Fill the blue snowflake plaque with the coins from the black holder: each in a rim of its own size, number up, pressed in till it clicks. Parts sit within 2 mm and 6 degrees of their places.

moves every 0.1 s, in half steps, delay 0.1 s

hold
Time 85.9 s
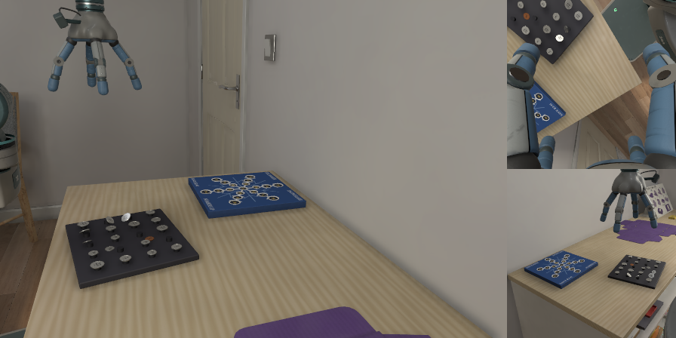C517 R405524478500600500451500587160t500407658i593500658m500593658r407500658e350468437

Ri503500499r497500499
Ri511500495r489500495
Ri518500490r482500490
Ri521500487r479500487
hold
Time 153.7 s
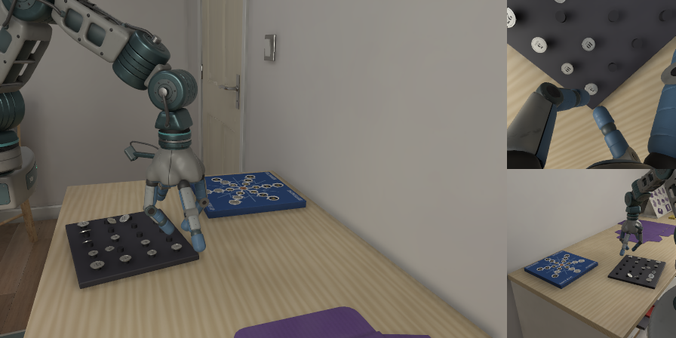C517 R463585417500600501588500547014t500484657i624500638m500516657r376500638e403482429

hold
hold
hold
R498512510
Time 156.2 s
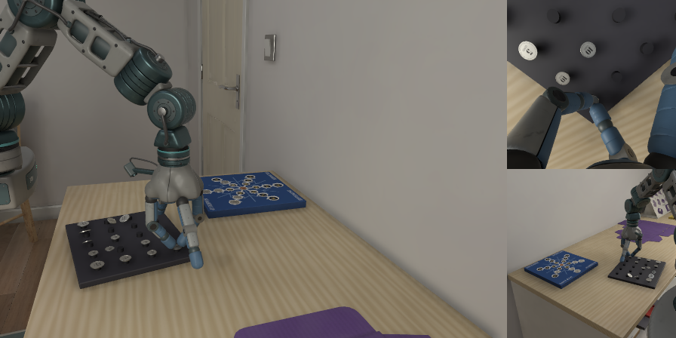C517 R462593418500600500588500547002t500490657i620500641m500510658r380500641e406484430

Ri493500505r507500505
Rt500508496i493500505r507500505
Ri493500505r507500505
Ri493500505r507500505
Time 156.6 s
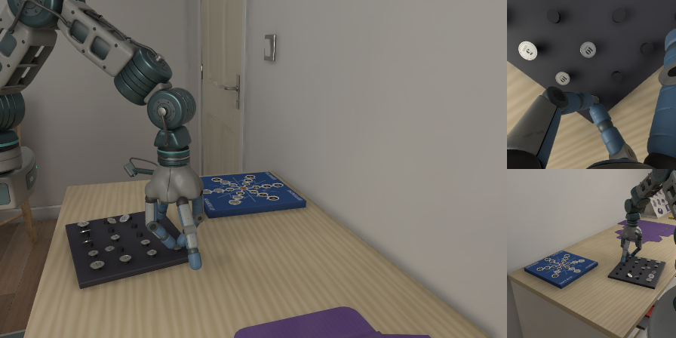C517 R462593418500600500588500547002t500490657i613500647m500510658r387500646e406484430

R500492500i493500505r507500505
R500478500i493500504r507500504
R507468512r508500504
R521468534i496500502r508500504
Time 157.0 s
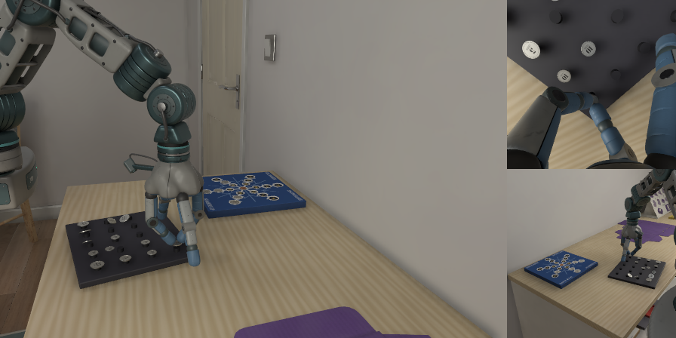C517 R462590419500600500588500547002t500490657i605500652m500510658r395500652e405483430

R535478560i495500502r507500503
R546490583
R554498593i495500502
R557500598
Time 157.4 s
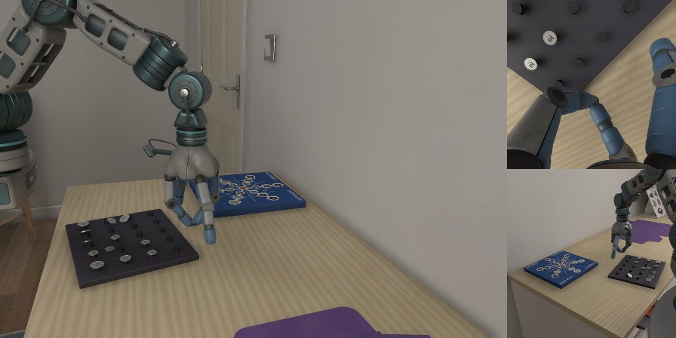C517 R472587435500600500588500547002t500490657i599500655m500510658r403500655e410484440

R557500598500500498500e538526550
R557500598
R556500595
R557502598
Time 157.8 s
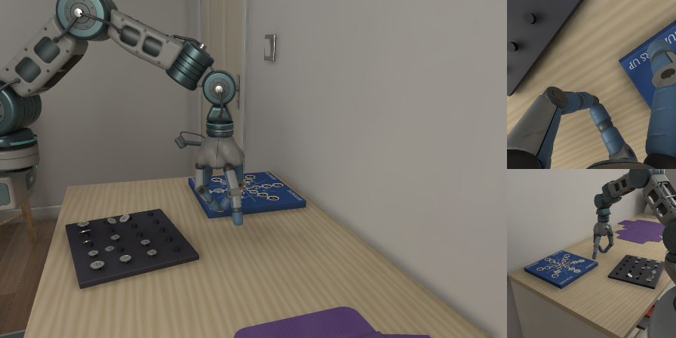C517 R484586456500600500588500547002t500490657i598500655m500510658r403500655e419490451

R558502596500500498500
R556500595
R556500595
R557502598500500498500
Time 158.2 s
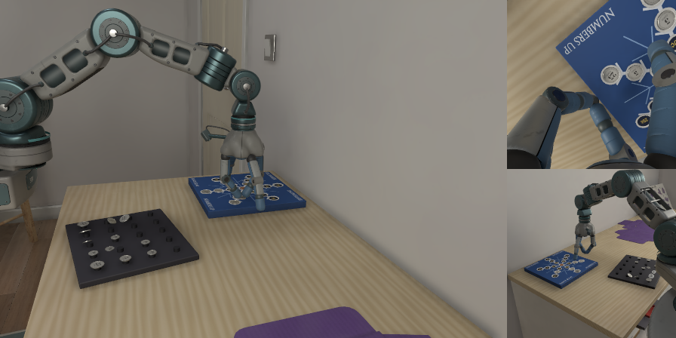C517 R496587476501600500588499547002t500490657i598500655m500510658r403500655e428499465

R553506589
R544508574501500496500
R532510555
R522508536
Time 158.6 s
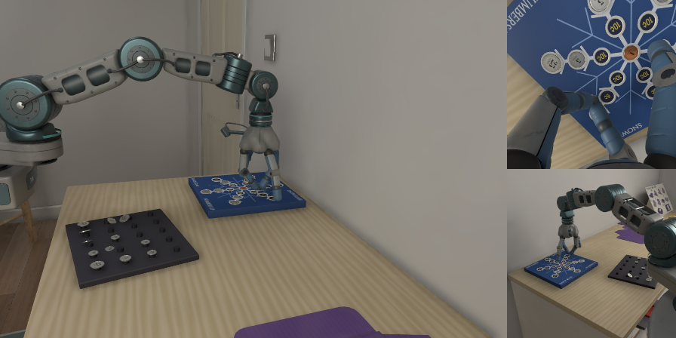C517 R505588492502600501588498547002t500490657i598500655m500510658r403500655e435511477

R514506520
R506502508
R501500502
hold
